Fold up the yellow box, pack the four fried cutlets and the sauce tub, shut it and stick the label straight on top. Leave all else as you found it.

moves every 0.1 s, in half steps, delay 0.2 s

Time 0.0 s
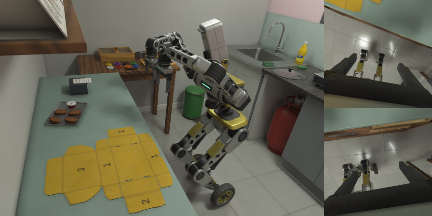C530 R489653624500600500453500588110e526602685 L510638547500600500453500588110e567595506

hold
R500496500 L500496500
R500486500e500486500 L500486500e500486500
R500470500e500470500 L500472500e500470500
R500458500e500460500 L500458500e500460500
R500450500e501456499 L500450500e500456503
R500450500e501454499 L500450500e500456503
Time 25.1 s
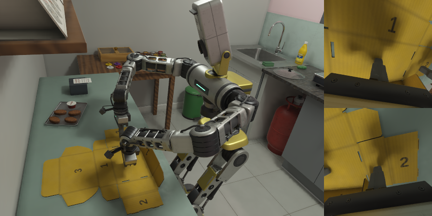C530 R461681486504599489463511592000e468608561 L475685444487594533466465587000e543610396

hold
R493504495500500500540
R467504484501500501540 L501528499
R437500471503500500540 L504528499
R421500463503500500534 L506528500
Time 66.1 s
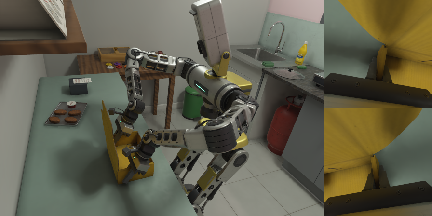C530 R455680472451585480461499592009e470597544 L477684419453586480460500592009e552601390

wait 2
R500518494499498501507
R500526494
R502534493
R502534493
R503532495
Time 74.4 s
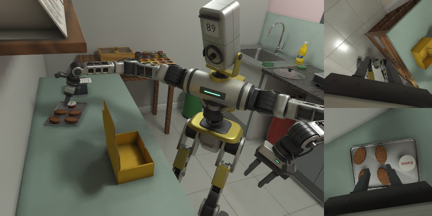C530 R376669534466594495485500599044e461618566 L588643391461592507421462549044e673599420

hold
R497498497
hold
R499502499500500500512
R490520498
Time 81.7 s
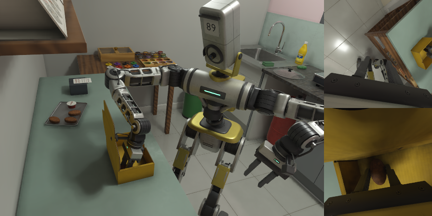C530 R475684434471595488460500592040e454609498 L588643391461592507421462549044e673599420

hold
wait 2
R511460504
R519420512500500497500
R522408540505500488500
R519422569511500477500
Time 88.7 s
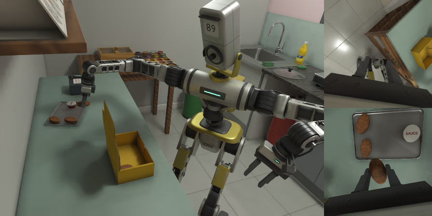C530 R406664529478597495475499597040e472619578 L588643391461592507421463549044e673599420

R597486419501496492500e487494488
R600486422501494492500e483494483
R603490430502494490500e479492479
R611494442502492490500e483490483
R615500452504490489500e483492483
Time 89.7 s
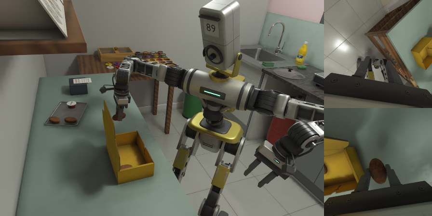C530 R461659495491600498463499593040e463615570 L588643391461592507421463549044e673599420

R544508384
R540512385497498500500e468464368
R531520384495498507500e482468369
R512540390492498515500
R493562402489498521500
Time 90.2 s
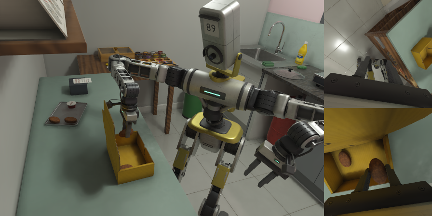C530 R472662465490599497461499592040e450604536 L588642391461592507421463549044e673599420

R480576435492500515500
R476580470
R482568492
R490550498
R497526500
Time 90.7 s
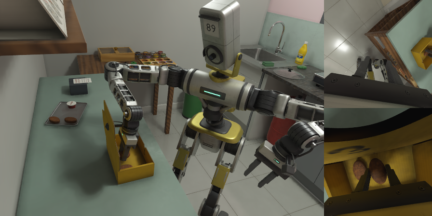C530 R470680447479597492460499592040e450607514 L588643391461592507421463549044e673599420

L500500500
R500502500
hold
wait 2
R500500500500498500508
hold
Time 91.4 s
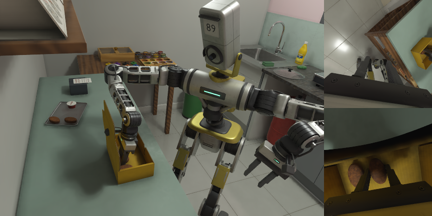C530 R470685447479597491460500592040e450610513 L588643391461592507421462549044e673599420

R499500501500500500500
hold
hold
hold
R510456502e500476506
R519414512501500499500e499460517
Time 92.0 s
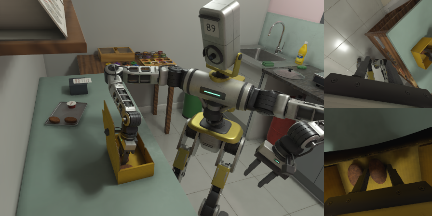C530 R469685447479597491460500592048e450610513 L588643391461592507421463549044e673599420

R524404543505500490500e497462548
R518418575508500482500
R501440598508504482500
R485462612506508489500
R469480621503512495500
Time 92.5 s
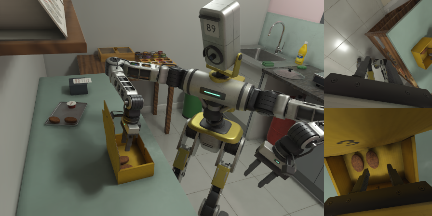C530 R473666456486599494460500592048e449603523 L588643391461592507421462549044e673600420

R459490622504514499500
R454494623504516502500
R450496619503518503500
R425498596502526509500
R397500570502534514500
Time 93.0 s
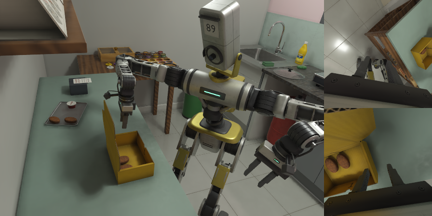C530 R465660487490599498470499595048e457611559 L587643391461592507421462549044e673600420

R379502554502540517500
R371502545503540519500e508510509
R369504533502534517500
R367508525501528513500
R367510522502522511500
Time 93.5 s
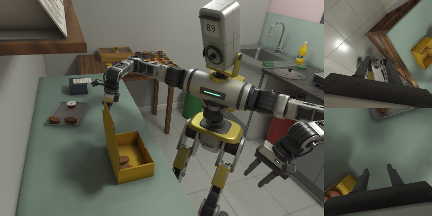C530 R438660505479598503500497600048e466616573 L588642391461592507421462549044e673599420

R367510519502520511500
R366510517499518511500
R366510517499518511500
R367510516502520511500
R370514516502518511500
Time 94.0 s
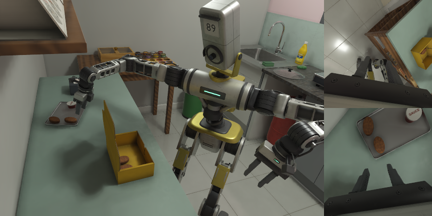C530 R403662510471595509521498598048e460613564 L588643391461592507421462549044e673599420

R381530517501516510500
R400544519501512507500
R440532513501506507500
hold
hold
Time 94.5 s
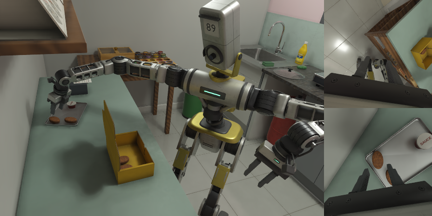C530 R371668514467593513536499593048e451609543 L588642391461592507421463549044e673599420

hold
hold
hold
R499502501
R499504501501500499500
hold
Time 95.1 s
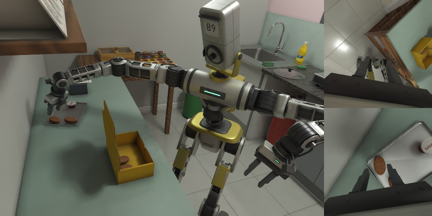C530 R369670514465593514537500593048e451610542 L588642391461592507421462549044e673599420

hold
hold
R493518507497500500508
R487538512
R488542511e497508484
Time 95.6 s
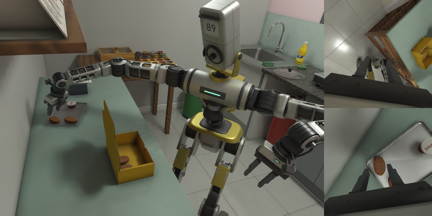C530 R368670514465593514537500593048e450610541 L588642391461592507421462549044e673599420

R494534502e495502486
R496528501
R497526500
R499518501
hold
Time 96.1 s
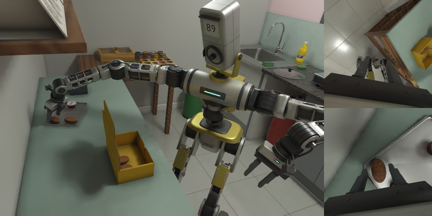C530 R366680516465593513537500593056e450612537 L588643391461592507421462549044e673599420

hold
hold
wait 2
R501498501
hold
hold
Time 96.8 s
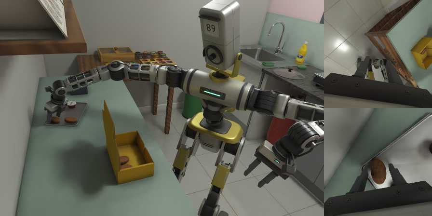C530 R366682516465593513537500593056e450613536 L588643391461592507421463549044e673599420

hold
R500500500500500500497
hold
R500500500500500500497
hold
R500500500500500500497
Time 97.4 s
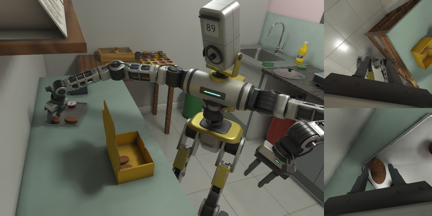C530 R366681516465593513537501593050e450613536 L588643391461592507421463549044e673599420

hold
R500500500500500500497
hold
R500500500500500500497
hold
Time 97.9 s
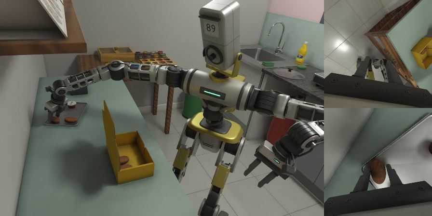C530 R366681516465593513537501593044e450613536 L588643391461592507421463549044e673599420

R500500500500500500497
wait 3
R507470496
R517440493
R539418487500498500500
R561418481500496497500
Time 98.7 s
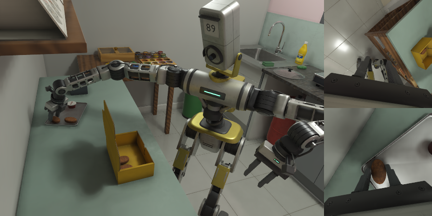C530 R367679516465593513537500593040e450612538 L587643391461592507421463549044e673599420

R590444481500490494500
R614474481499486493500
R624488483501482492500
R627492484502480490500
R627492484501482489500
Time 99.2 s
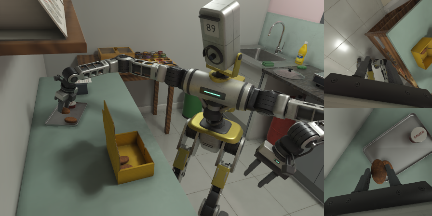C530 R386663512467594511531500595040e456611557 L588643391461592507421462549044e673599420

R629494482499482490500
R629494482499480490500e528516534
R629492482499480487500e523520525
R628494475500474484500
R627500468501466483500
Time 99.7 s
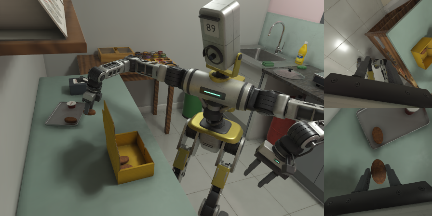C530 R420660508472596506513498599040e464615571 L588642391461592507421463549044e673599420

R627502462501462480500
R623502455501460480500
R600504435500464484500
R573508411499470490500
R555510390498472494500
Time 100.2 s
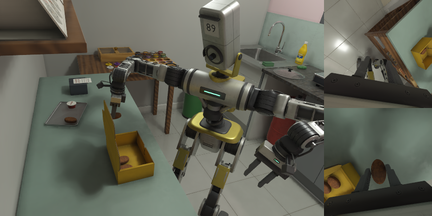C530 R453659500484599500483498598040e465616571 L588643391461592507421463549044e673599420

R540514382496476501500
R520534384492486515500e458464380
R499556394487494525500
R482568420489496523500
R476574449492498515500
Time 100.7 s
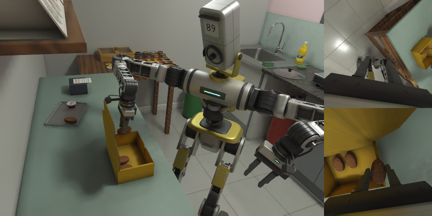C530 R467663472484598494461499592040e451606544 L588643391461592507421463549044e673599420

R480566475
R489550491
R496528498
hold
hold
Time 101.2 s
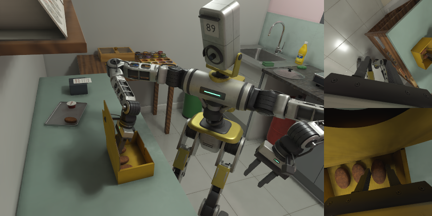C530 R463680460472595488460500592040e449608530 L587642391461592507421463549044e673599420

hold
R500500500500500500508
hold
hold
hold
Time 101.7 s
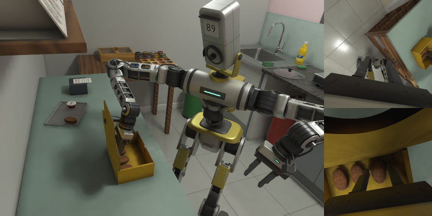C530 R463681460472595487460501592048e449609530 L588643391461592507421462549044e673599420

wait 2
R510462505
R520424517501500499500
R524416548506500486500
R518428580511500474500
R501448601511504474500
R486468611508506479500
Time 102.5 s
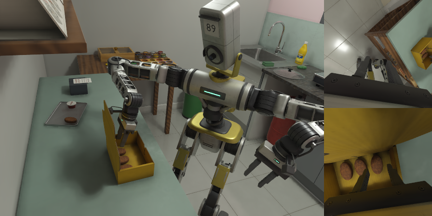C530 R466669465476596489460500592048e450606536 L588643391461592507421462549044e673599420

R476482615508506485500
R465490611505508490500
R438496590503512497500e556540578
R411498568501514501500
R392500550501514504500
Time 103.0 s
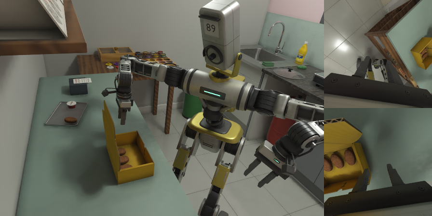C530 R461660493492600497464501593048e461613566 L588643391461592507421462549044e673599420

R386502543501516507500
R383506537501514507500
R382510535500512506500e493500493
R382512535500512506500e488500487
R382514535498512507500
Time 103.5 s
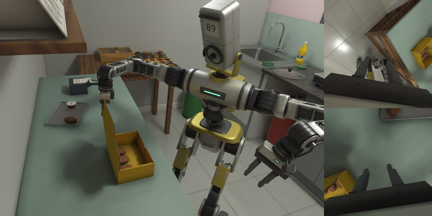C530 R434660507489599498477500597048e467617574 L588643391461592507421462549044e673599420

R382516535499512508500
R383520534501510507500
R395534526500508506500
R412546519500506506500
R446534511501504504500
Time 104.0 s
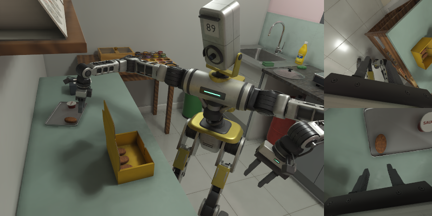C530 R403664516485599498487500599048e462614568 L588642391461592507421462549044e673599420

hold
hold
hold
hold
hold
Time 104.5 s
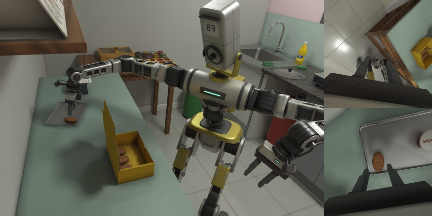C530 R391670518483599498490500599048e458612562 L588642391461592507421462549044e673599420

R499502499
hold
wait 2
R490510501500528500508
R480522502500554500500
R481534503500540500500
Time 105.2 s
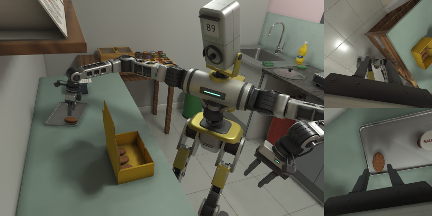C530 R390670518483598498490500600048e458612561 L588643391461592507421463549044e673599420

R489542502500514500500
R494544502
R496538501
R497522500
hold
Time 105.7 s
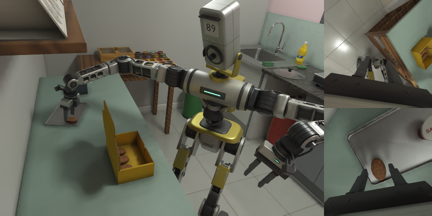C530 R387680518483599503516500599056e455612556 L588642391461592507421463549044e673599420

hold
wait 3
R501498501
hold
hold
hold
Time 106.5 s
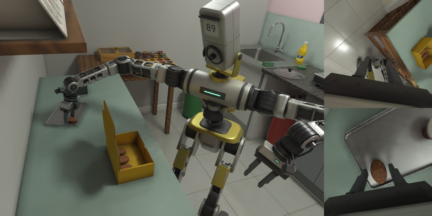C530 R387682518483598503516500599056e455612555 L588643391461592507421462549044e673599420

R500500500500500500497
hold
R500500500500500500497
hold
R500500500500500500497
hold
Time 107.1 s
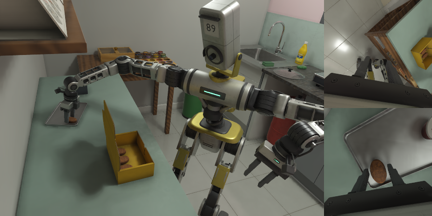C530 R387682518483598503516500599050e455612555 L588643391461592507421462549044e673599420

R500500500500500500497
hold
R500500500500500500497
hold
R500500500500500500497
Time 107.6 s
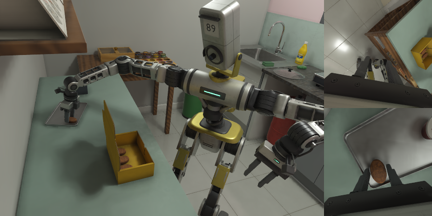C530 R387682518483598503516500599044e455612555 L588643391461592507421463549044e673599420

hold
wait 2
R507472499
R519440497
R540418491
R562416485500496500500
